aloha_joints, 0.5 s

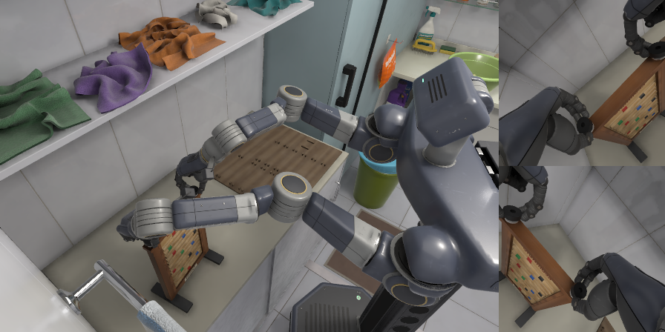R joints 12 101 -81 68 65 -84 60, 621 -25 1139, 0 0 -100, 100 -7 0, 22, tips 14 28 124, 24 65 125, 6 66 125, -10 42 56, -22 42 51. L joints -22 100 80 47 -59 -84 -58, 690 154 1139, 0 0 -100, -83 56 0, 23, tips 15 -27 125, 24 -64 125, 6 -65 125, -10 -42 56, -22 -42 51. Torso joints 609. Base. Camera 377 571 1852, 9 -70 -70, -99 -14 0
[-0.376, 1.742, 1.401, 0.818, -1.029, -1.472, -1.013, 0.24, 0.015, -0.027, 0.125, 0.024, -0.064, 0.125, 0.006, -0.065, 0.125, -0.010, -0.042, 0.056, -0.022, -0.042, 0.051, 0.209, 1.765, -1.408, 1.190, 1.131, -1.469, 1.039, 0.23, 0.014, 0.028, 0.124, 0.024, 0.065, 0.125, 0.006, 0.066, 0.125, -0.010, 0.042, 0.056, -0.022, 0.042, 0.051, 0.609, 0.000, 0.000, 0.000]

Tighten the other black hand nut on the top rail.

[-0.321, 1.752, 1.424, 0.748, -0.997, -1.520, -1.110, 0.08, 0.015, -0.035, 0.122, 0.024, -0.060, 0.124, 0.006, -0.061, 0.124, -0.010, -0.043, 0.056, -0.021, -0.041, 0.051, 0.165, 1.787, -1.442, 1.156, 1.117, -1.527, 1.165, 0.08, 0.017, 0.038, 0.122, 0.023, 0.061, 0.124, 0.006, 0.062, 0.124, -0.011, 0.044, 0.055, -0.021, 0.041, 0.051, 0.609, 0.000, 0.000, 0.000]
